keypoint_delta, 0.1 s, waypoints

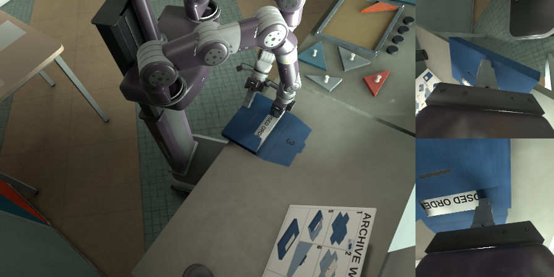R 195 990 657, -7 100 6, 60 0 80, 0. L 67 980 710, -38 77 -51, 46 64 62, 0. Base. Camera 1029, -9 87 49, 99 11 0

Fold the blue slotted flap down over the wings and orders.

R502489501502501499502501499 L499502499503503505499498499 B500499500
